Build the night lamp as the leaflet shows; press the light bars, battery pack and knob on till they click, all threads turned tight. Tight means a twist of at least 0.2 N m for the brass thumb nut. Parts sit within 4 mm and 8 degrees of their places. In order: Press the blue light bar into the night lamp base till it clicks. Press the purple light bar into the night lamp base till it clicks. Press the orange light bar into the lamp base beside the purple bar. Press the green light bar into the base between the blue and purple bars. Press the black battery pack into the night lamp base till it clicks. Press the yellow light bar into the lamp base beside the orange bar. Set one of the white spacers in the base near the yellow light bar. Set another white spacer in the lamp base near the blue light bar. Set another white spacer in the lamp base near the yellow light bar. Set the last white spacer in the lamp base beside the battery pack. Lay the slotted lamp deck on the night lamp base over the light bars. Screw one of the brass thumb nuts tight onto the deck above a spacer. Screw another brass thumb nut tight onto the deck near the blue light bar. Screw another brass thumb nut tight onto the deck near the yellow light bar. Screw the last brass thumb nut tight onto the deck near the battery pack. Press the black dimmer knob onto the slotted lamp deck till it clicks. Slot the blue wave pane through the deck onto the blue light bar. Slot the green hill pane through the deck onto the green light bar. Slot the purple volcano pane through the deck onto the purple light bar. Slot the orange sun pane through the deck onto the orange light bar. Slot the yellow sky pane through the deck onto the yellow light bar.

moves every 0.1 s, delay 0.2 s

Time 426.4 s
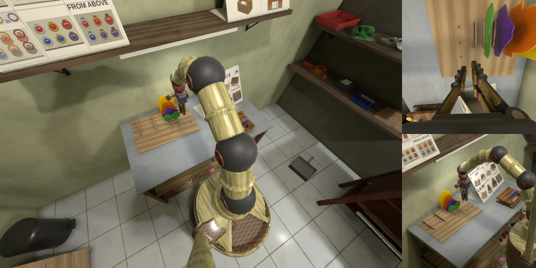C558 R462687416501600500455501589013e499562337

R472505504
R486507502
R495507501
R499506500
R501504500500501501500
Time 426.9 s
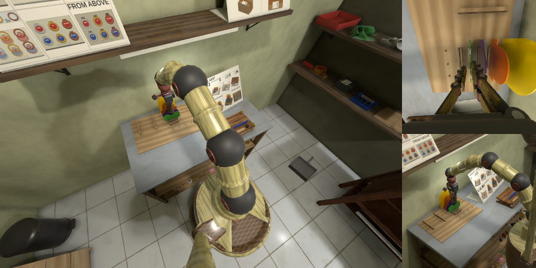C558 R445690419501600500455501589013e492568340

hold
hold
hold
hold
hold
hold
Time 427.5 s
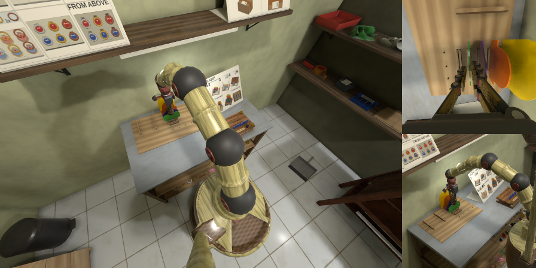C558 R444692419500600500456500590013e492569341

R503498500
hold
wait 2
R501505499
R501512500
R501516500
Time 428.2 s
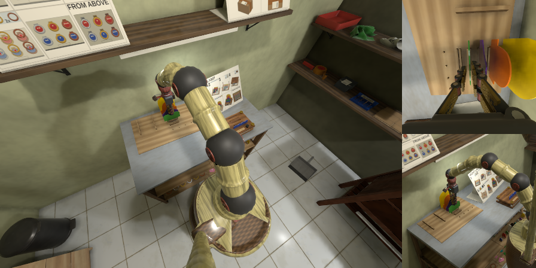C558 R445692419500600500456500590013e492569341

R501514500
R501510499
R501506499
R502503499
hold
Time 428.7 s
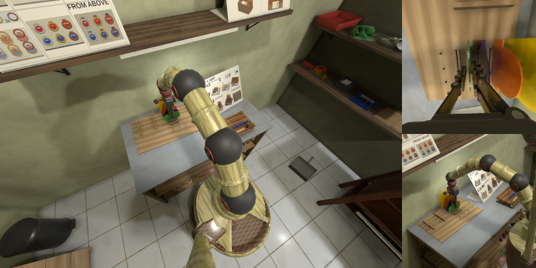C558 R445700419500600499456501590013e491573343

R501498500
R501498500501500500487
hold
hold
hold
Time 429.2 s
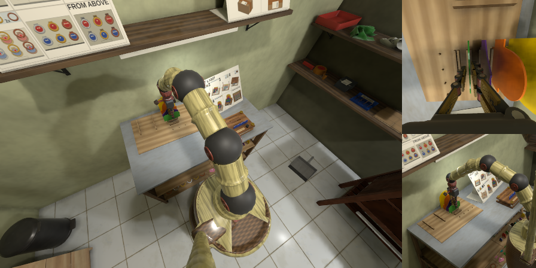C558 R445701419500600500456500590013e490573343

hold
hold
hold
hold
hold
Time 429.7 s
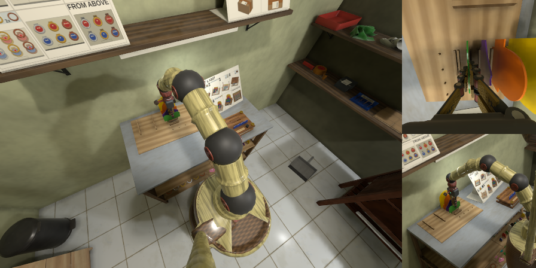C558 R445701419500600500456500590002e490573343

hold
R501497499
R501495499
R502492499
R502490499
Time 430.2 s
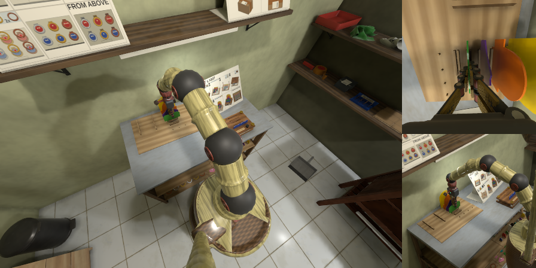C558 R445701419500600501456500590002e490573343

R502490499
R501493499
R501496499
hold
hold
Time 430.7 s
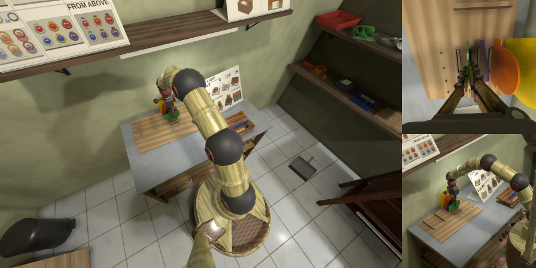C558 R445697419500600501456499590002e491571342

R502490499
R505480498
R517472497
R531470496
R546473495
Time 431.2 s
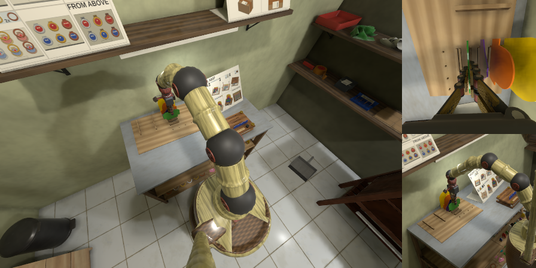C558 R448691418500600501456500590002e494567339

R557480493499499500500
R563487492
R564491492499499499500
R563493492
R563495491500499499500
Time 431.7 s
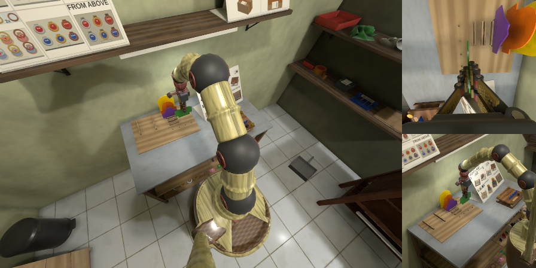C558 R476681415499600500455499589002e510554333

R564497491500499499500
R564497491500499499500
R564498491
R564499492500499499500
R564500492500498499500
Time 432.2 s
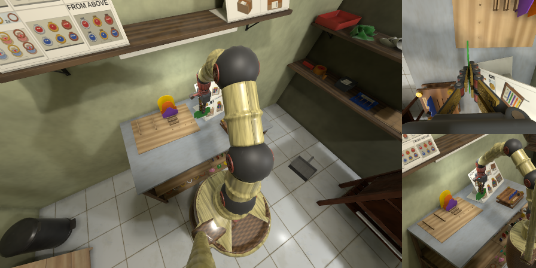C558 R510680411499600500453499588002e525548327

R563500491
R563500491
R563501490499499498500
R563502491
R561503492
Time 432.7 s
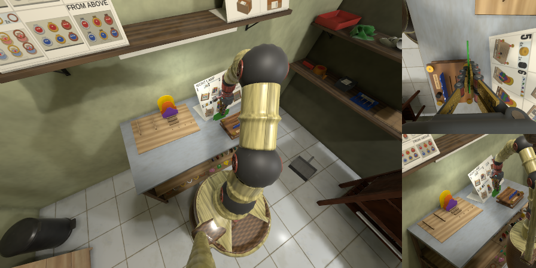C558 R540681407499600500452499588002e536546324

R554505492
R544506493
R529507495
R516508497
R506507499
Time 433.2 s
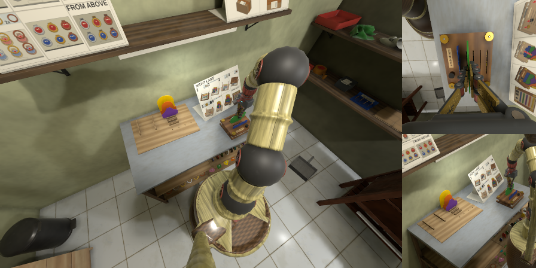C558 R568684403499600500451500587002e547548324

R501505499
R500502499
R500500498
hold
hold
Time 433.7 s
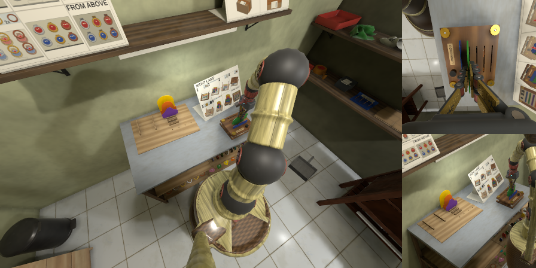C558 R571687403500600499451501587002e550550326

hold
hold
R499498499
R498498499
R498498498
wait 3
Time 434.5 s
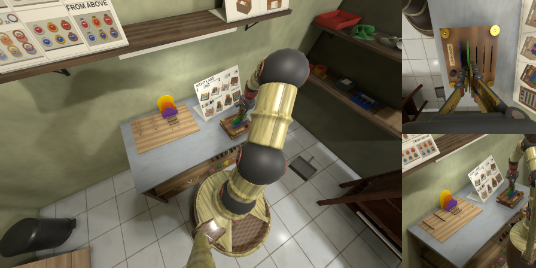C558 R570687403500600500451500587002e550549326

R500499498500499502500
R500500497499499503500
R501501498499500503500
R500501499499500502500
R500501499
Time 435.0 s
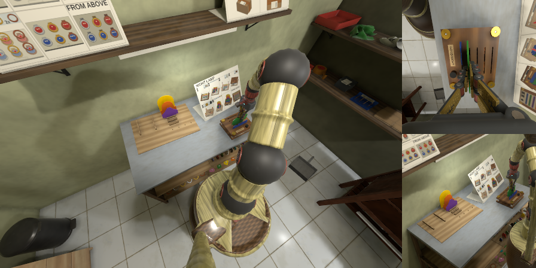C558 R570688403497600499450500587002e550550326

R499501500
R499501500
R499501500
R499501501
R498502501
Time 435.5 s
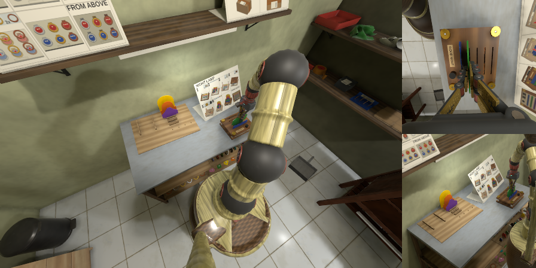C558 R571689403497600498450500587002e551551328

R499502501
R500502501
R501502501
R502502499501500500500
R502503498502500499500
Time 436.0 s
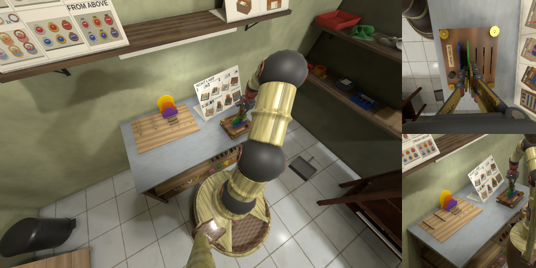C558 R570689404496600497451501587002e551551329

R502504498502499497500
R499505497501499497500
R499502497501500497500
hold
hold
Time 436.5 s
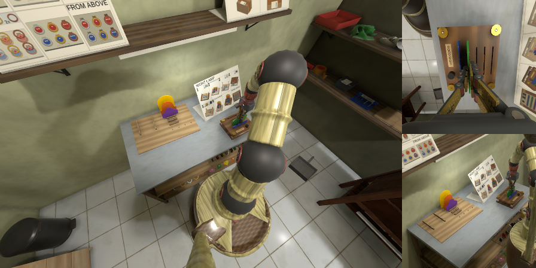C558 R570691404499600499450500587002e551551328

hold
R500501498
R499505499
R499507499
R500505499
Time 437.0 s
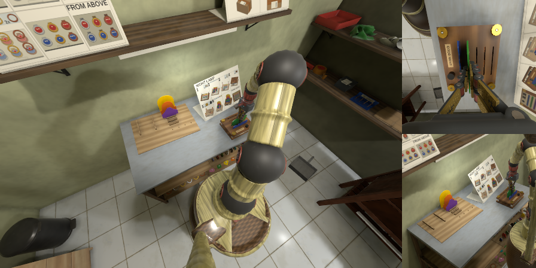C558 R570692404500600500450500587002e550552329

R500502498
hold
hold
R500499499500500500510
R500499499500500500507
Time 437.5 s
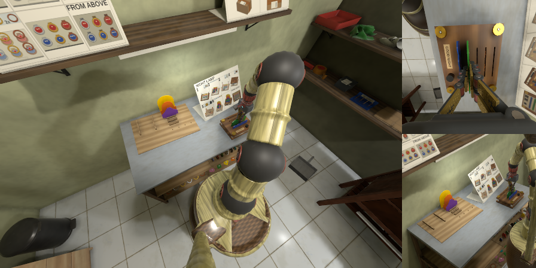C558 R570694404500600500450500587002e551553330

hold
hold
hold
hold
R499493498
R499485498
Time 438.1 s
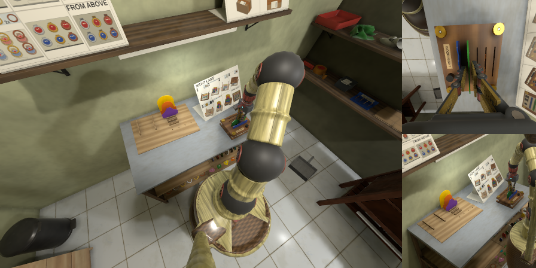C558 R570694404500600500450500587013e550553330

R499474498
R497464497
R491463493
R483470488
R471481488
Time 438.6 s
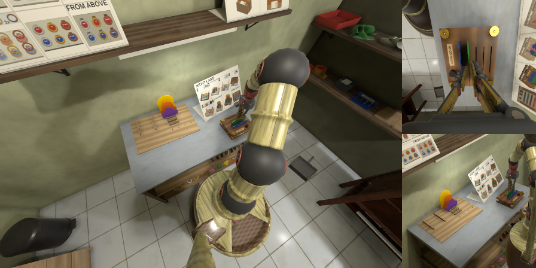C558 R570685403500600500450500587013e549548324

R458492491
R448498497
R442499504500501500500
R439498510500502501500
R439498512
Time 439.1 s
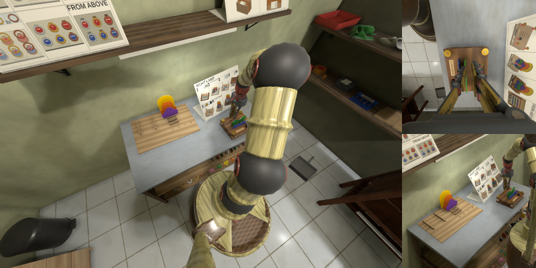C558 R549676400501600500451500587013e538542317

R440498514
R440499514500501501500
R440499515
R440498516501501501500
R440498516
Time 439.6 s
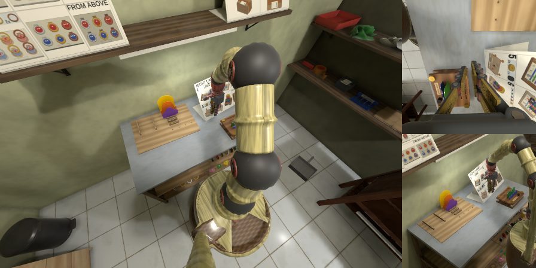C558 R517676407501600499453501588013e526546323

R440499515500501501500
R440499515500501501500
R440499516501501502500
R441499516501501502500
R441499516
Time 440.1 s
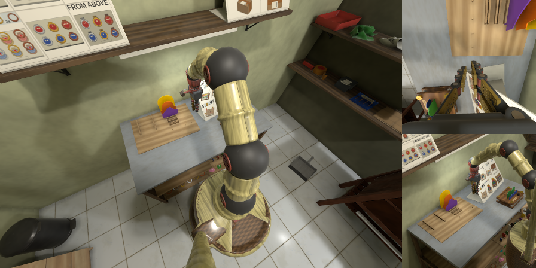C558 R484676415501600500454501589013e512552331

R441500516500501501500
R441502515
R447503514
R456503512
R469504508
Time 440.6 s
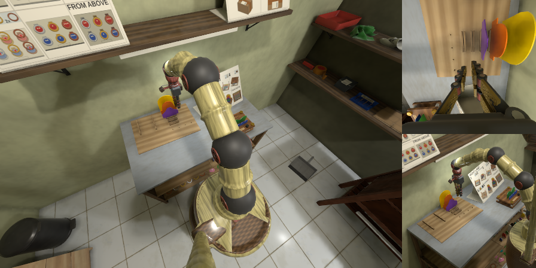C558 R456677423501600499456501590013e499562339

R483507504
R494508502
R499506501
R501504500
hold
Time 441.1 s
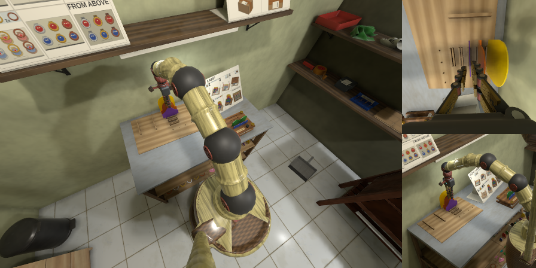C558 R441681427501600499456501590013e491571343

hold
hold
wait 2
R503498500
hold
hold
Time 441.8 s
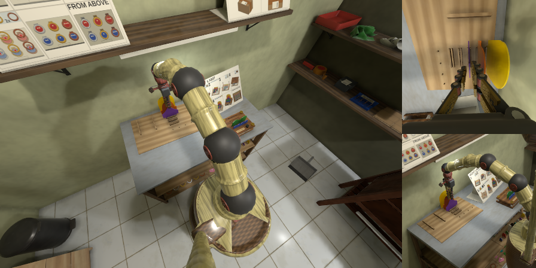C558 R440682427500600500456500590013e491571344

hold
R501505499
R501512499
R502516499500501500500
R501514500
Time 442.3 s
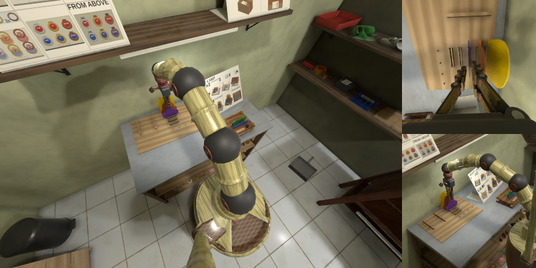C558 R441684428500600500456500590013e490573344

R501511499
R502507499
R502503499
hold
hold
